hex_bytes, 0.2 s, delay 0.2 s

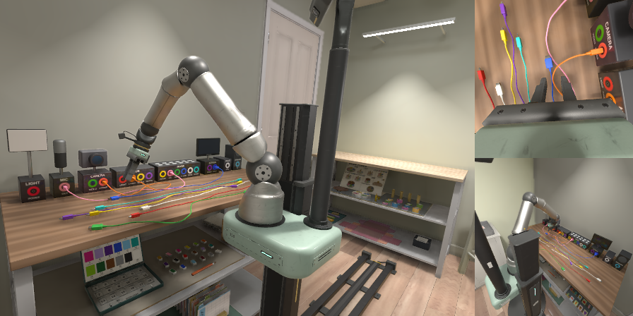R -432 278 993, -33 91 -26, -62 0 78, 28. Base. Camera 364, 1 17 99, 100 -6 0

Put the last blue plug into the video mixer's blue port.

8407E58EC8217F37C7BF4800800800
